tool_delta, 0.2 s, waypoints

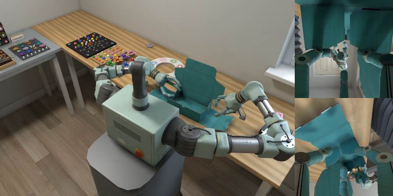R 357 923 933, -45 84 31, -88 -48 1, 53, tips 0 -35 146, 30 17 146, -29 17 147. L 148 935 1125, 74 24 -63, 45 52 73, 63, tips 0 40 147, 34 -20 147, -35 -20 147. Base. Camera 1032, -2 66 75, 100 3 0

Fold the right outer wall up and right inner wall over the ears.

R511463488486492526502t500500500i501500500m499500500 L504503502500500501504t500501500i510505501m500500500 B500500500
